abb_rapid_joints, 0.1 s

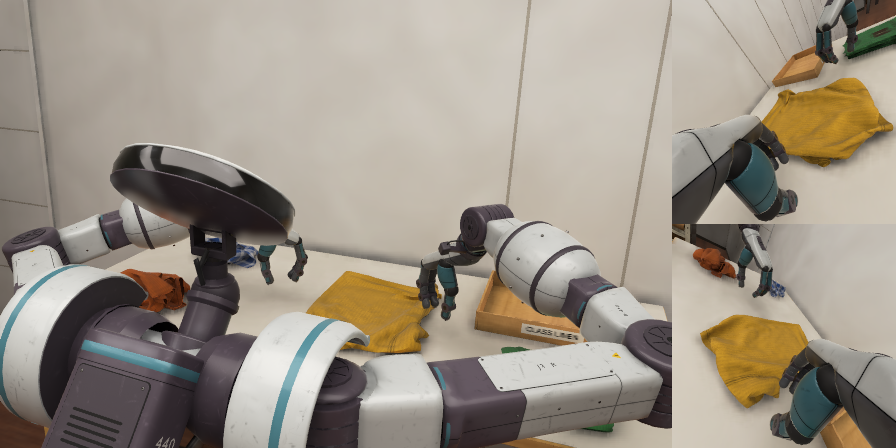R joints 129 58 -79 107 93 -64 1, 765 -196 911, -1 0 -100, 67 75 0, 44, tips 21 26 153, 30 90 155, 6 91 154. L joints 120 57 -68 107 84 -68 8, 780 208 904, 0 0 -100, -76 65 0, 44, tips 21 -26 153, 30 -90 154, 6 -90 154. Torso joints 233. Base. Camera -482 -473 1487, 88 37 -30, 40 -92 3
T_ROB_R: MoveAbsJ [129.0,58.1,-79.0,106.5,93.3,-64.1,0.7], vmax, fine, tool0;
T_ROB_R: g_MoveTo 43.9;
T_ROB_R: Set_thumb [21.2,26.0,153.2];
T_ROB_R: Set_index [29.7,90.0,154.6];
T_ROB_R: Set_middle [5.6,90.6,154.4];
T_ROB_L: MoveAbsJ [120.2,57.1,-68.4,106.6,84.4,-68.5,8.3], vmax, fine, tool0;
T_ROB_L: g_MoveTo 43.7;
T_ROB_L: Set_thumb [21.0,-25.9,153.0];
T_ROB_L: Set_index [29.9,-90.3,154.3];
T_ROB_L: Set_middle [5.6,-89.7,154.1];
Set_torso [232.6];
Set_base [0.0,0.0,0.0];

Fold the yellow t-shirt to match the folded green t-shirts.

T_ROB_R: MoveAbsJ [130.4,58.3,-81.0,109.2,88.5,-63.0,9.8], vmax, fine, tool0;
T_ROB_R: g_MoveTo 43.7;
T_ROB_R: Set_thumb [21.4,26.5,153.2];
T_ROB_R: Set_index [29.6,89.6,154.6];
T_ROB_R: Set_middle [5.6,90.6,154.3];
T_ROB_L: MoveAbsJ [120.7,56.9,-69.3,109.5,79.0,-69.3,19.0], vmax, fine, tool0;
T_ROB_L: g_MoveTo 43.8;
T_ROB_L: Set_thumb [21.1,-25.6,153.1];
T_ROB_L: Set_index [29.9,-89.7,154.3];
T_ROB_L: Set_middle [5.6,-89.3,154.1];
